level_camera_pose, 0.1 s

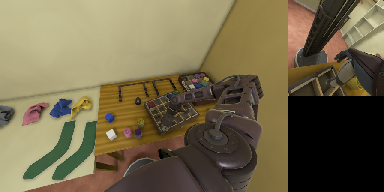R 148 618 239, 1 100 0, -56 1 -83, 61, tips 12 3 104, 20 76 105, 5 76 105, -9 34 56, -18 33 50. Base. Camera 1547, 0 78 63, 100 0 0
R537654310501600500444501417061t500500500i500500500m500500500r500500500l500500500 B500500500

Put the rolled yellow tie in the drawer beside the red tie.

R522656315500600500429500430062r500500499l501500500
